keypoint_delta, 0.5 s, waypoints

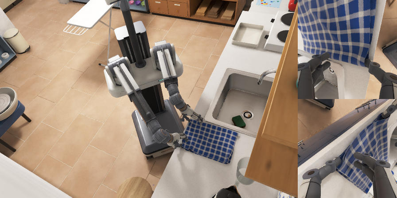R -20 1397 701, 51 84 21, 69 -54 49, 29, tips 0 -24 145, 12 23 147, -12 23 147. L 72 1375 841, 44 89 -15, -76 46 46, 80, tips 0 49 146, 12 -48 147, -12 -48 147. Camera 2336, -14 78 61, 98 17 0

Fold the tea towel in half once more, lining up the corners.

R490496503496504498505497504t500495501i500500500m500500500 L489492501496502503503498498t500500500i500501500m500499500
